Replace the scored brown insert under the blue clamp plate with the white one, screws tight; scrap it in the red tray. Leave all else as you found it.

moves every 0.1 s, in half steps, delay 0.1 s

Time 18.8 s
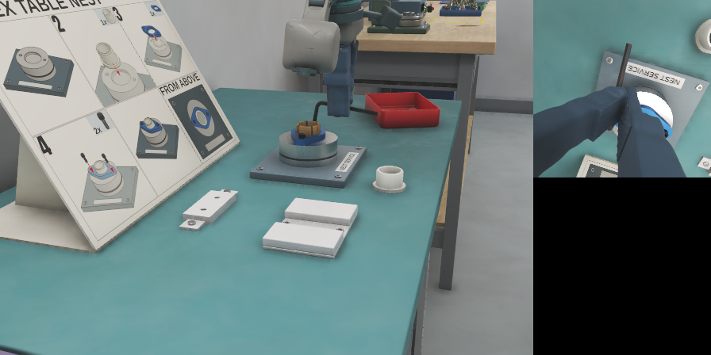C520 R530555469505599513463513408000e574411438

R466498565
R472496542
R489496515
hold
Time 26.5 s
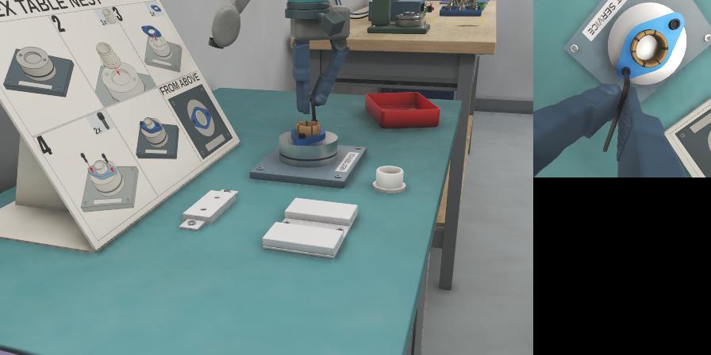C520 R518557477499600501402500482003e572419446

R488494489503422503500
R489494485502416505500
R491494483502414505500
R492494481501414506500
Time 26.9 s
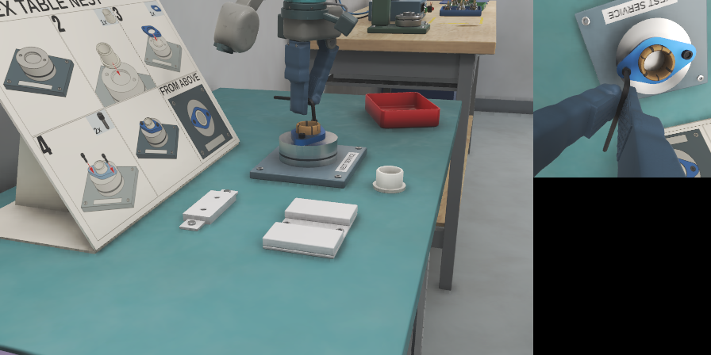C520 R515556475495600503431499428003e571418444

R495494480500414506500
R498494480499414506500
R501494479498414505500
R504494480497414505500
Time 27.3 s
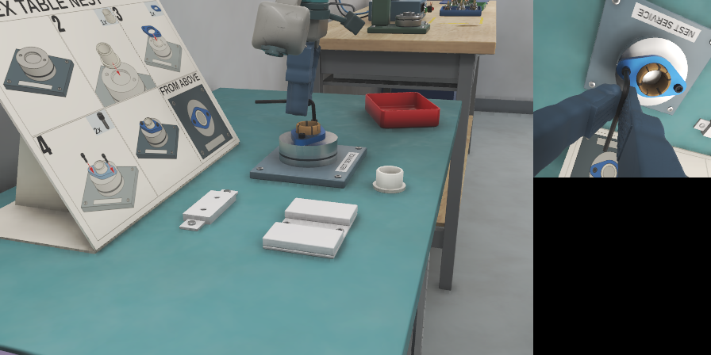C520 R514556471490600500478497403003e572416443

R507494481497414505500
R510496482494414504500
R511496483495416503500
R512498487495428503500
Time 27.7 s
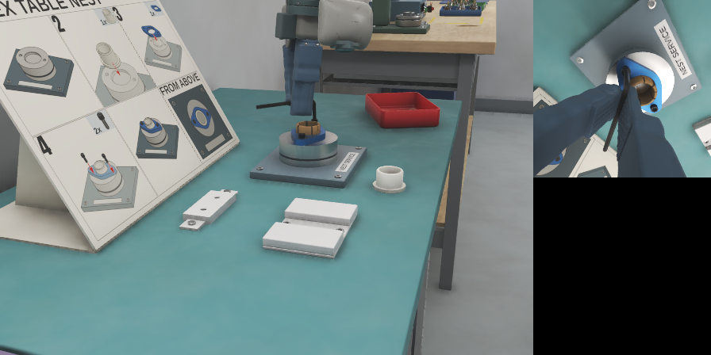C520 R515555467490599491537495407003e573416444

R511496492496446503500
R508494495497470501500
R504490498500488500500
R503484500
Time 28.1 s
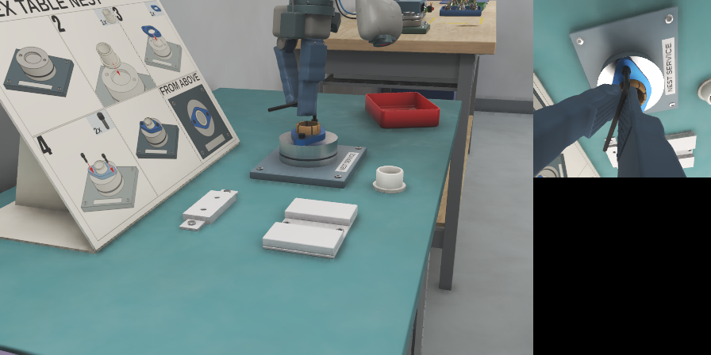C520 R516555466493599486565494424003e573417445

R501480498
R498480493500502500500
R494482482
R486486461500504500500
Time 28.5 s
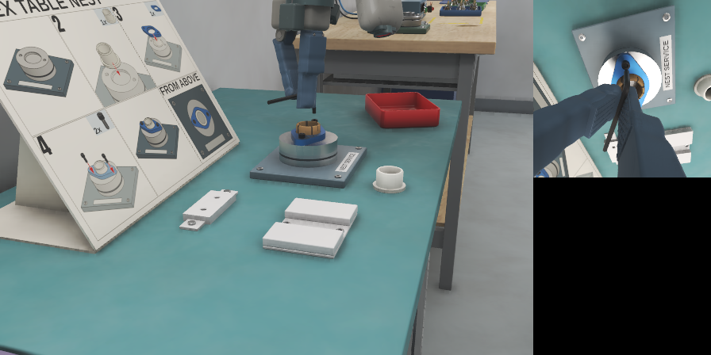C520 R515552465493599486565494424003e574415444

R477492444500506500500
R473500436500508500500
R475506441499508502500
R484510459
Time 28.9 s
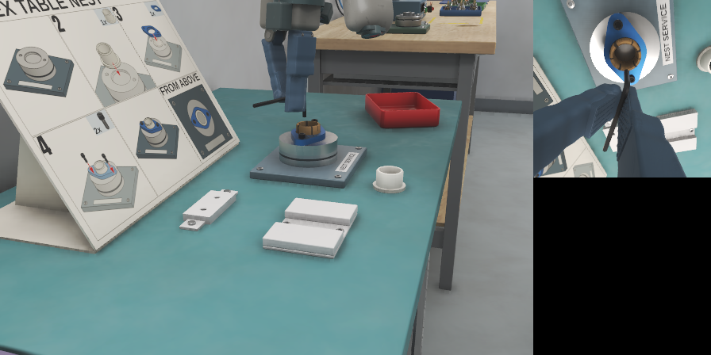C520 R510551454492599487562494421003e572414438

R493510477499502502500
R499506492
hold
hold
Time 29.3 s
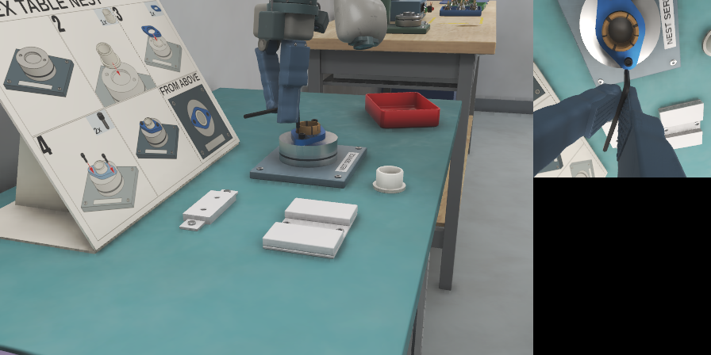C520 R508553450492599486560494420003e569415435

hold
R509502504503502502500
R514508508
R514508505502500504500
R506504502
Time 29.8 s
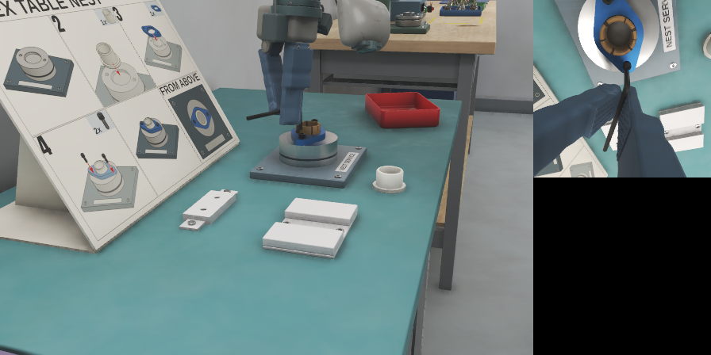C520 R510554450490599488560496420003e570415436

R503504500
R501504498
R501504498
R504502498500496500500
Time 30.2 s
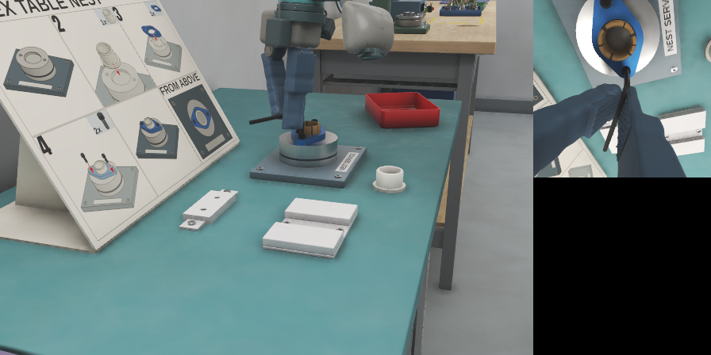C520 R510556451490599488560497420003e569415436

R504502498500492500500
R505502496500484500500
R508502496500470500500
R511502493500450500500
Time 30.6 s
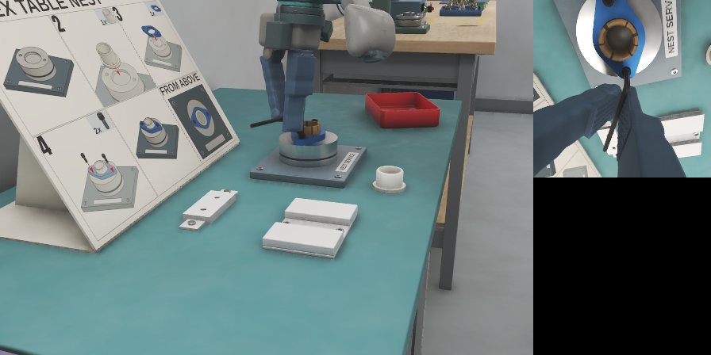C520 R510557450490599488564497424003e569416436

R517502491500428500500
R522502492500408500500
R526502495498398501500
R525502498497400499500
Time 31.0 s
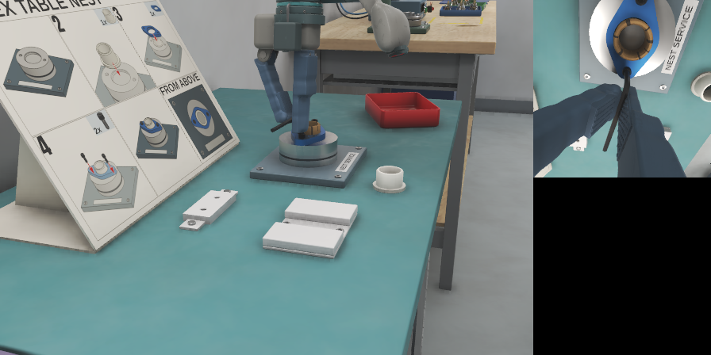C520 R513557449497599485592497461003e568417436

R521502502500416498500
R516502503500438500500
R508502501500478500500
R500502500500512500500
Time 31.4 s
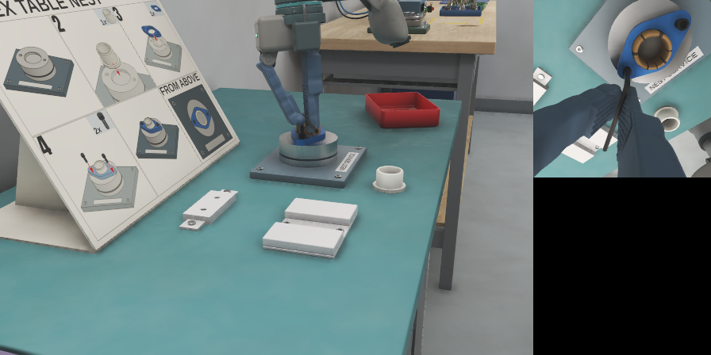C520 R516557449506599486598497518003e567418436

R498502500500524500500
R500504500500516500500
R502504500500508500500
hold
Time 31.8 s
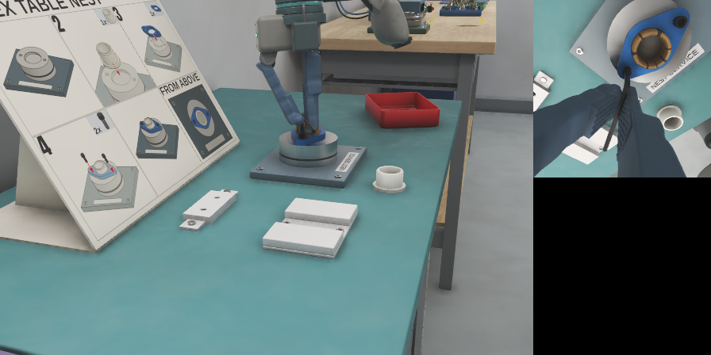C520 R516557449505599485600497509003e567418436

hold
R502498500500500500500
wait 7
R504496500500500500510
R504496500500500500509
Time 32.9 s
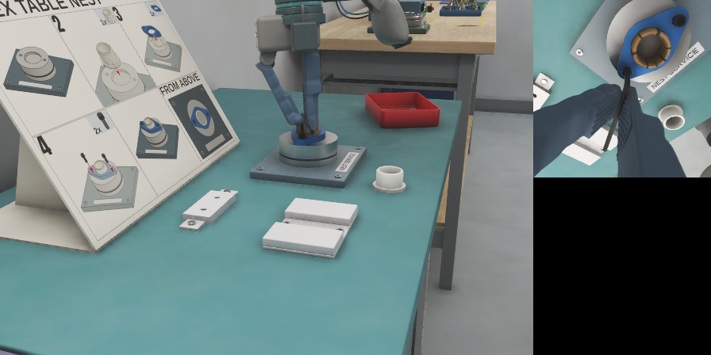C520 R516557449505599486600497508003e567418436

hold
hold
hold
R502500500
R504502500
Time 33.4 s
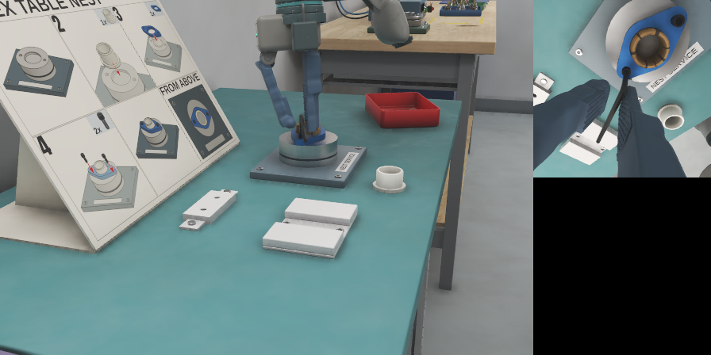C520 R516557449505599486600496508015e568417436

R506490502
R506468504498500500485
R496456498502504504500
R487458485509510511500
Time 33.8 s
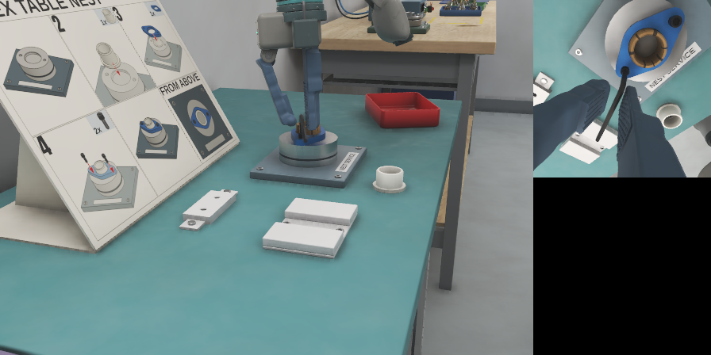C520 R516555449505599485600496508015e569416436

R476474466517518517500
R469492452521524523500
R471510455520520520500
R481524470512512514500
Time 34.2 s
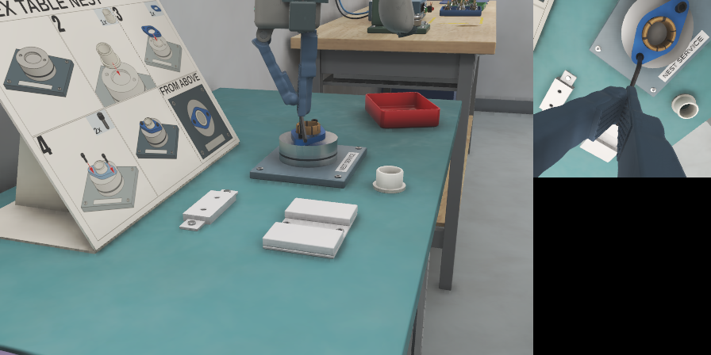C520 R511550444493600495600507497000e571409428

R491528488504506508500
R502526498
R510516499
R520504498500502500500
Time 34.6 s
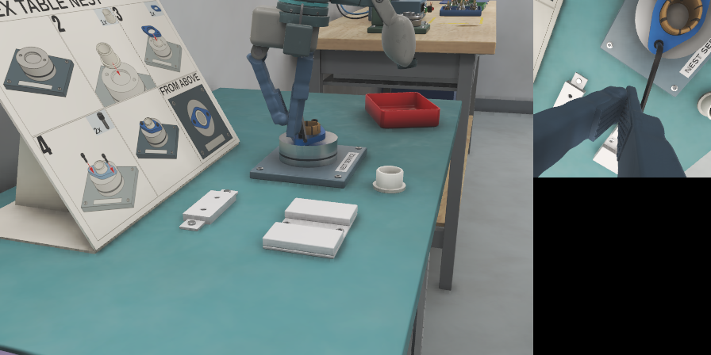C520 R509555440486599501599514491000e569411425

R526498498500504500500
R530496502500506500500
R533498505500506500500
R539498512500508500500
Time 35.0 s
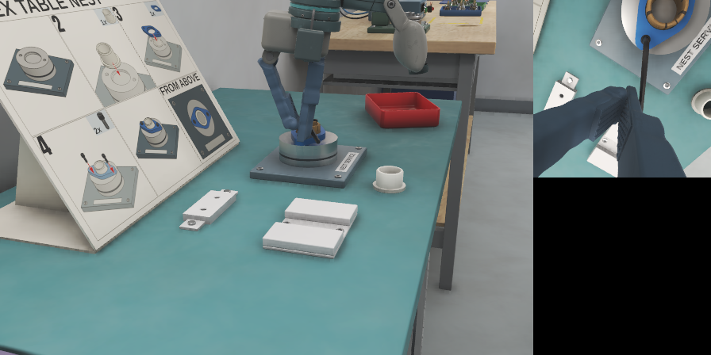C520 R513556439486599501598514489000e570410425

R547498523500510500500
R553496538500512500500
R547496562500514500500
R533496586500518500500
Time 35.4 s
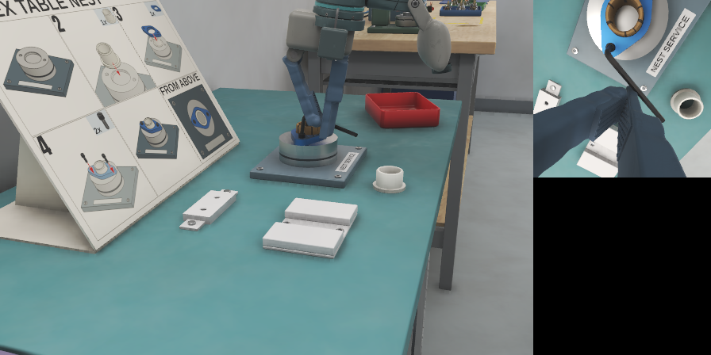C520 R521556444486599502597514482000e573408428

R500498596500520500500
R461498589502520500500
R437498565502520499500
R433498533502520499500
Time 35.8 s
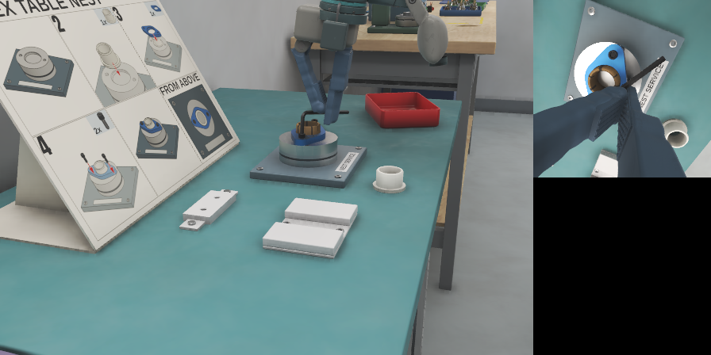C520 R522556462486599504594514470000e575410438

R434496499502520499500
R433496470501520502500
R447496442501520502500
R473498415501520502500
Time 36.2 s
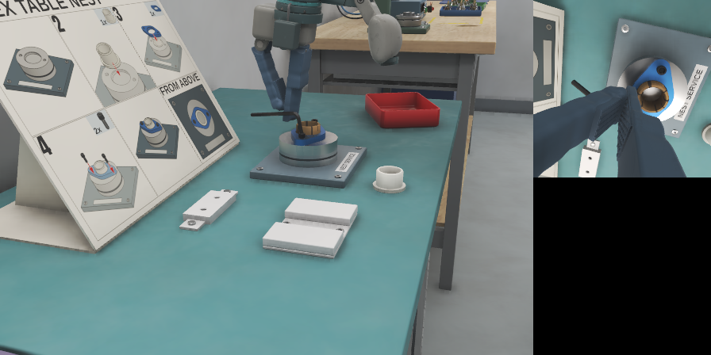C520 R507556464488599506589513456000e569416437

R508496410501520502500
R539496427501520502500
R564496459500520500500
R578498484498520501500
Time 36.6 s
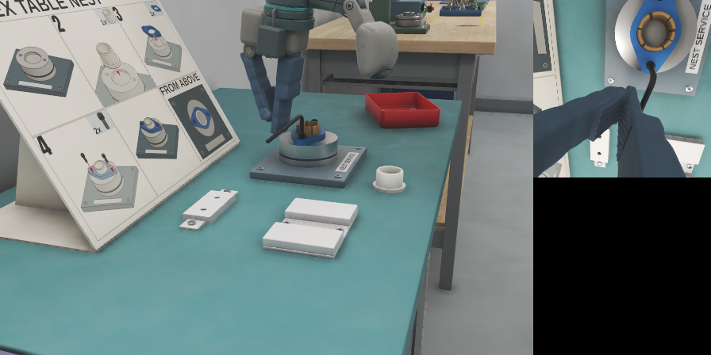C520 R508556446488599509581515443000e568412426

R579498517498520501500
R574496547499520498500
R551498549499514498500
R527498527
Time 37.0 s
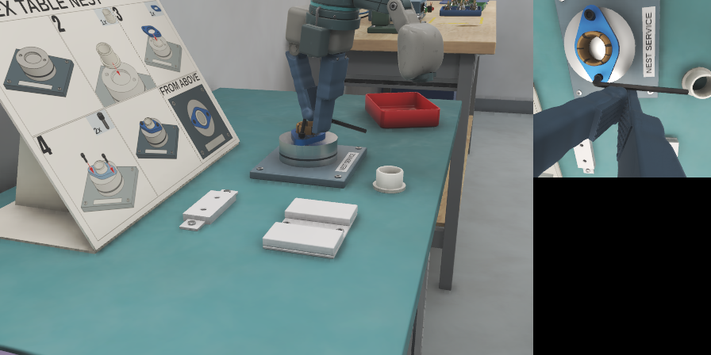C520 R521556450489599510573515433000e573408428

hold
hold
hold
R493498539500508500500
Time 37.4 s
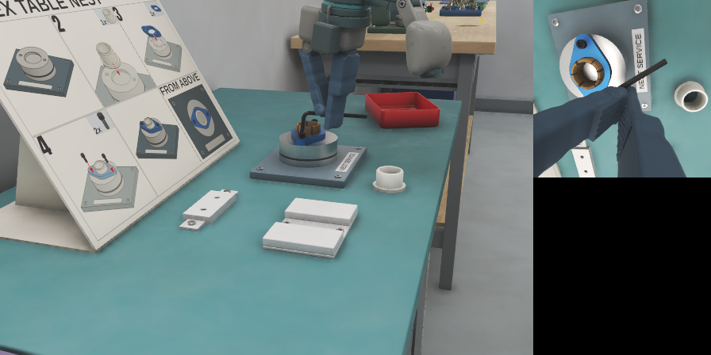C520 R524556453490599510571514431000e574408431

R482498574500516500500
R465496579500520500500
R450498549500520500500
R433496515501520501500
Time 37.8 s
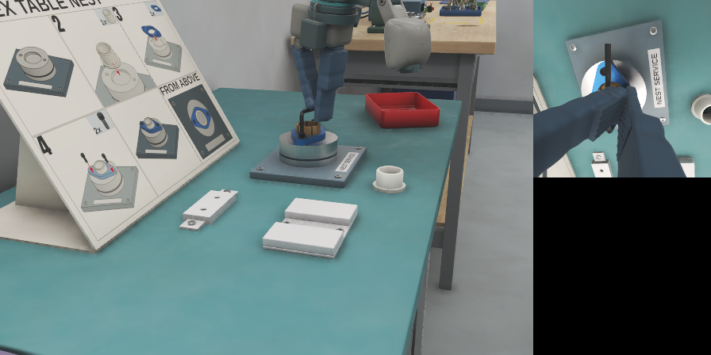C520 R521556464491599510565514425000e573411436

R425496487503520500500
R432496450502520501500
R454498420502520501500
R489496416502520501500
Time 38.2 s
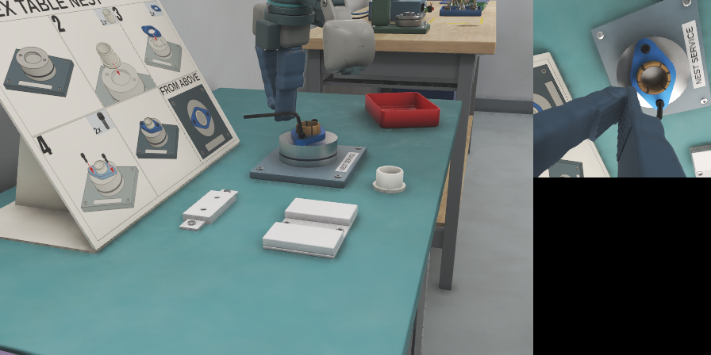C520 R506556462493599512554514417000e567417433

R523496427500520500500
R554496450499520502500
R573496468499520502500
R584498500499520502500
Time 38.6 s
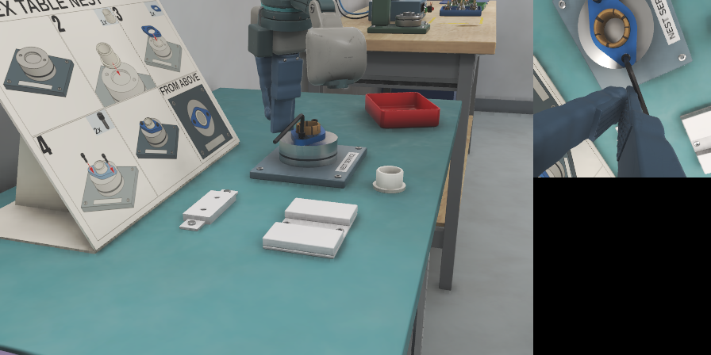C520 R508556447495599513541514410000e567414425

R582498531498520499500
R561498564498520499500
R533498581498520499500
R499498579500520500500
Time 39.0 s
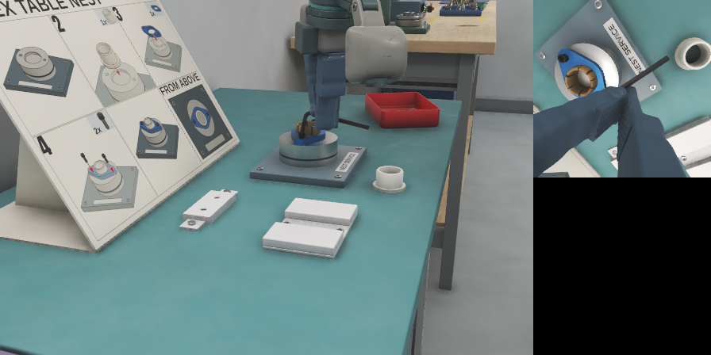C520 R523555452496599513528514405000e572409428

R472498565501520498500
R443496540502520499500
R425496518502520500500
R419496477502518500500
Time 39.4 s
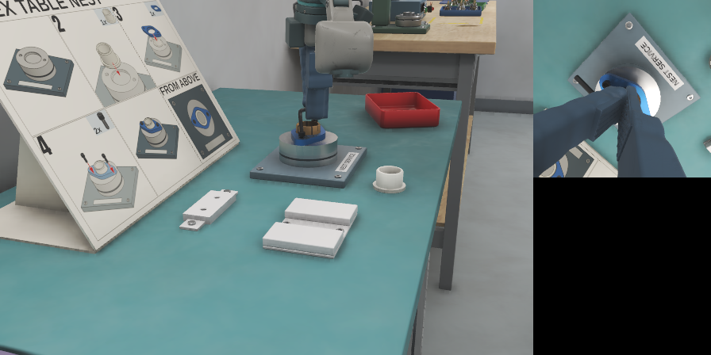C520 R516555466499599514512514402000e569416435

R428496443502518500500
R458496426502520502500
R492496429500520502500
R529496438500520502500
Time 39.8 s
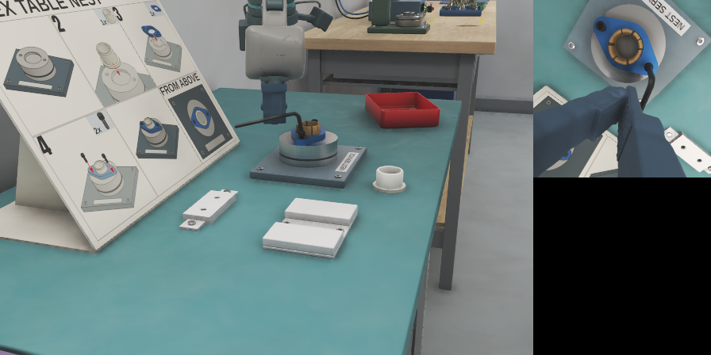C520 R504555457501599515500515401000e564419429

R555496445500518502500
R580498467498518500500
R592496498498520500500
R583498537498520500500
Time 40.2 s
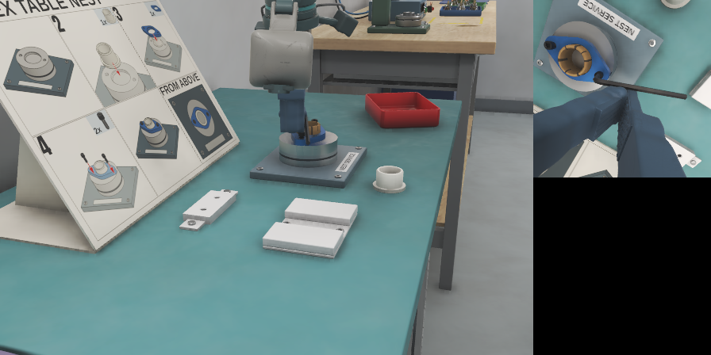C520 R513555446502599515487515402000e567414423

R560498561500520500500
R527498574500520498500
R498498572500520498500
R463498564500520500500
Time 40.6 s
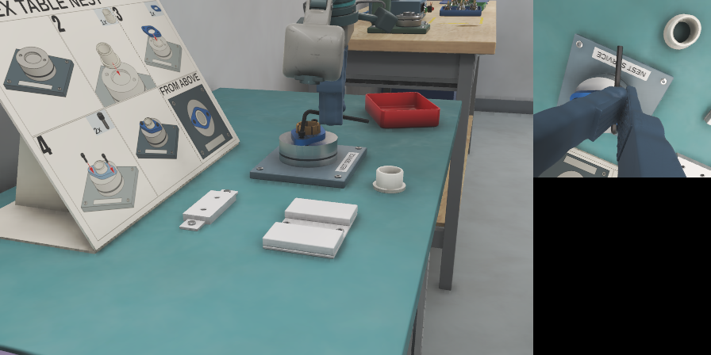C520 R525555456503599513473514405000e571411430

R440496550502520499500
R429496522502518499500
R433496498500514500500
R448496479501510502500
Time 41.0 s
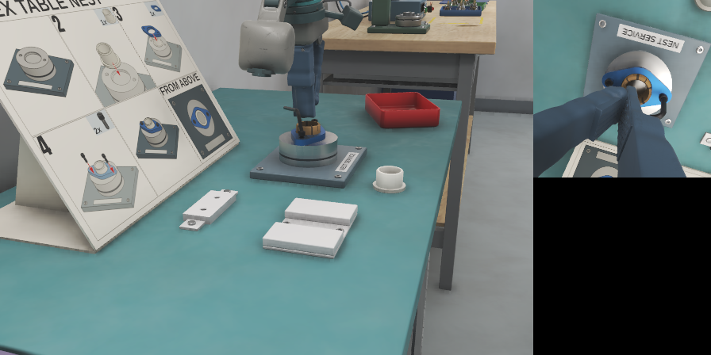C520 R515555467506599513460514409000e567418435

R465496476501506502500
R485498483
hold
hold
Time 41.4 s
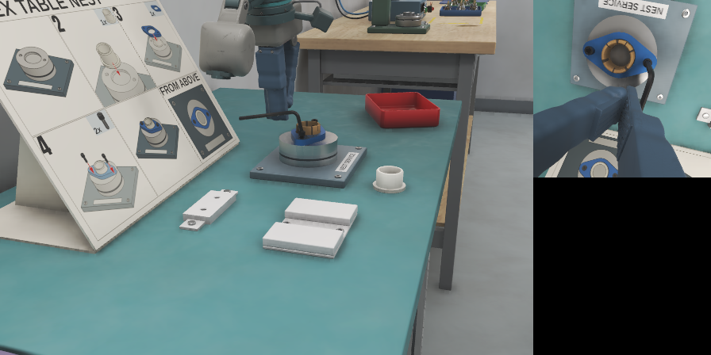C520 R506555462507599513456514412000e564421433

R503496501
hold
hold
R504484498
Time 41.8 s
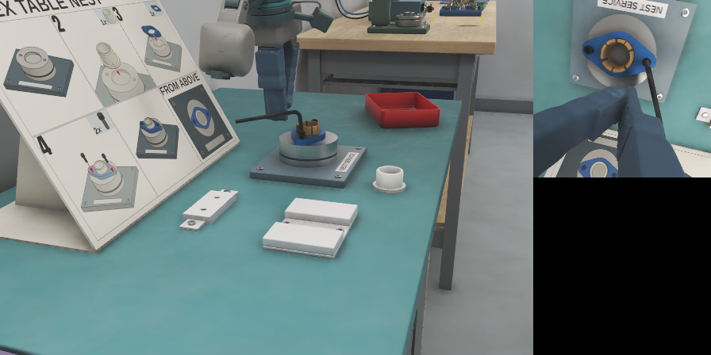C520 R506555463506599512456514411000e564421433

R505470496498498501515
R507464483491494504500
R510470471486490507500
R513482465484486508500
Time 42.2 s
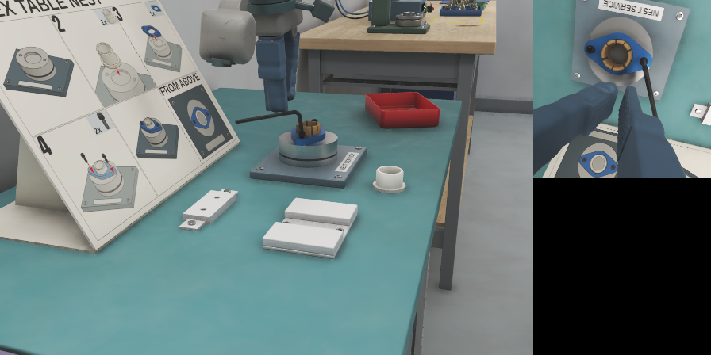C520 R507551461505599510457512410015e566418432

R510492469484486507500
R508498482
R503498492
hold
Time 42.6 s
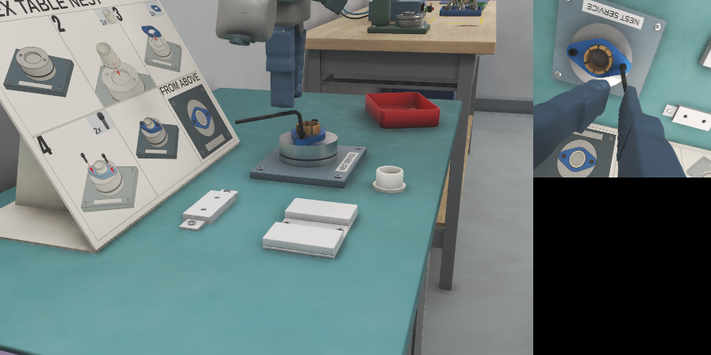C520 R508549455500600501464501407015e569414432

hold
hold
R504502499498486501500
R502506495498470501500
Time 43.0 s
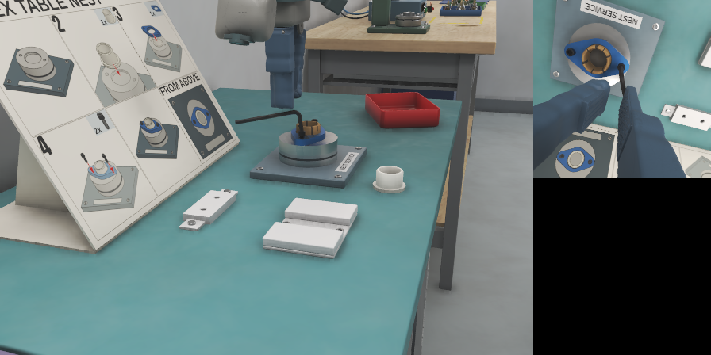C520 R508549455500600501464501407015e569414432

R503512490498454501500
R501514489500446500500
R503520491500452500500
R504524496500464500500
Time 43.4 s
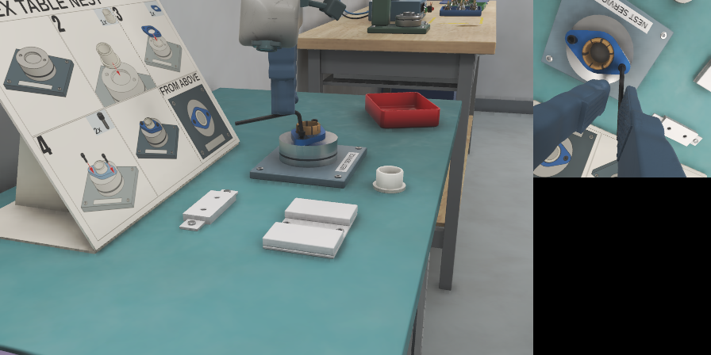C520 R508551454500600500492500400015e568415432

R504524502498480500500
R502516504500492500485
R504508502
hold
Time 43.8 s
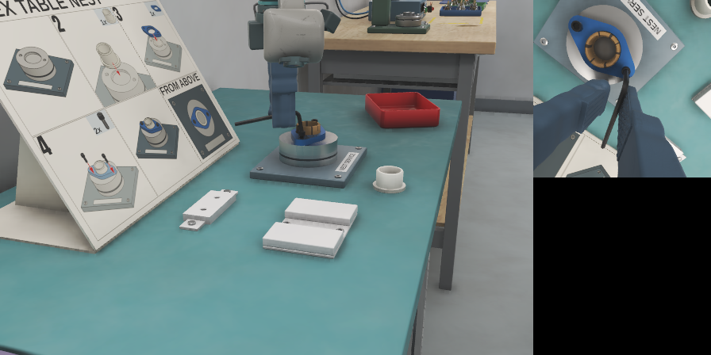C520 R508556454500600499509499400013e566418433

hold
hold
hold
R504496496498480502500
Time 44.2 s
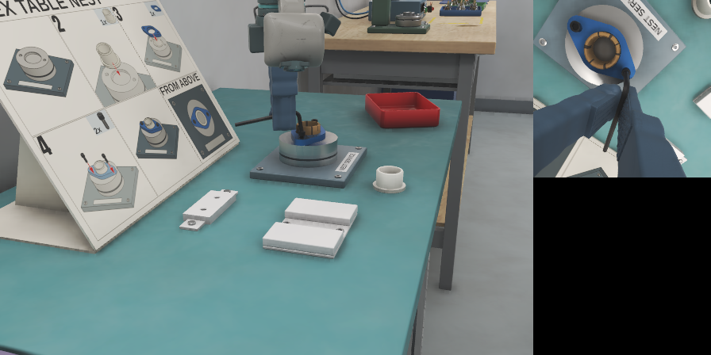C520 R508557453500600500509500400003e566419433

R507496493498458504500
R510496487495434505500
R514496485495418505500
R516496485492410503500
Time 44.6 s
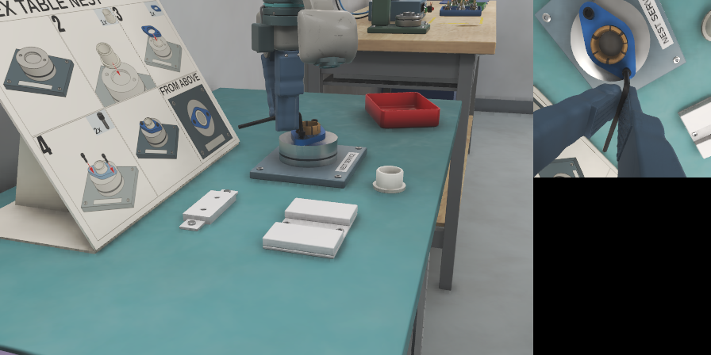C520 R509556452497600497542499409003e567417433

R519494488492408502500
R522494492490408502500
R523494493491408502500
R524494497491408501500
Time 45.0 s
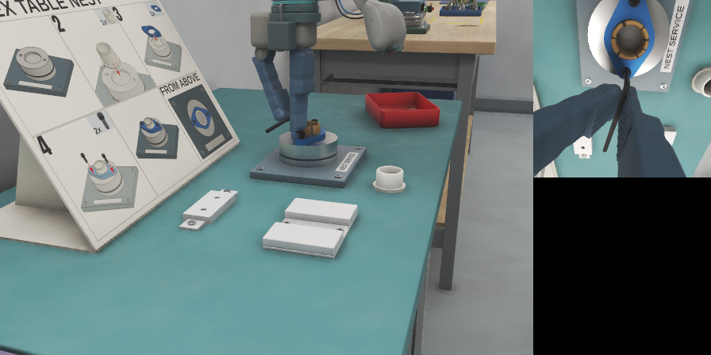C520 R513556449499599489592496461003e568416435

R522494499493410499500
R519496502493424498500
R514496503496444496500
R510494502498468498500
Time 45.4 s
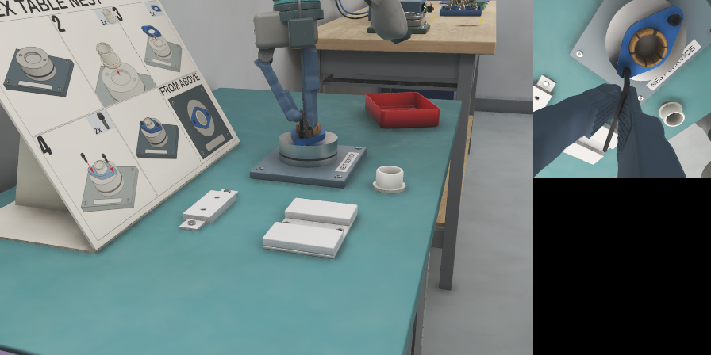C520 R516555449507599486599495510003e568417435

R506490501
R504484501
R502480500
R498480491
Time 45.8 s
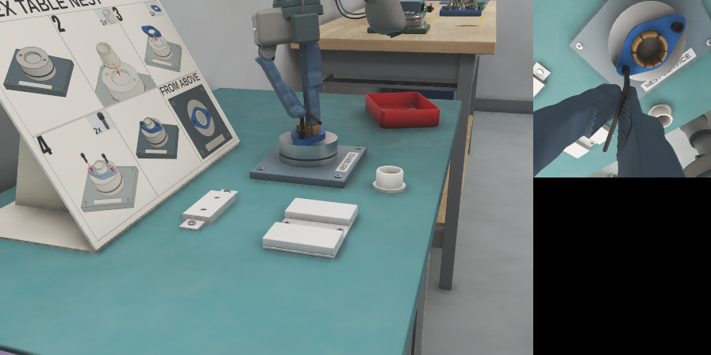C520 R516554449509599486598494519003e568417435

R489484480
R475490457500498500500
R461498438500494500500
R447508427500482500500
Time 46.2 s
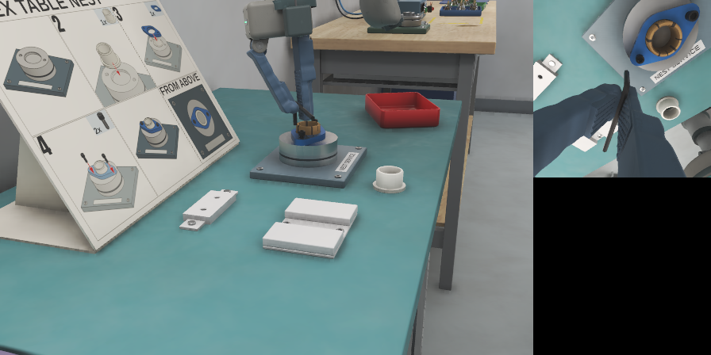C520 R513551443509599486598494520003e568416432

R437518426500472502500
R430526432498460501500
R429532437498454501500
R439536448499458502500
